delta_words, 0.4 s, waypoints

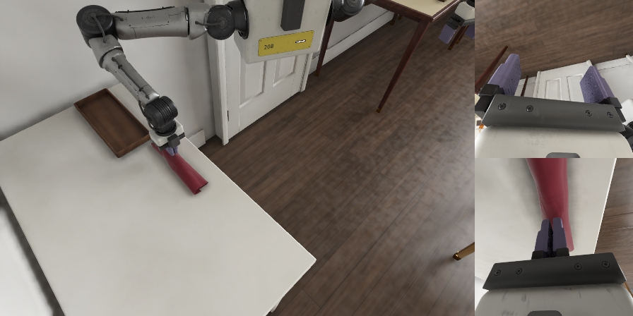R -225 781 625, 0 100 0, 75 0 66, 4. L 742 547 928, 0 100 0, -96 0 -27, 94. Base. Camera 860, 0 80 60, 100 0 0

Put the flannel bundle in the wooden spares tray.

R right 11 down 20 near 9 tipaway 0 open 44 L right 0 B500500500
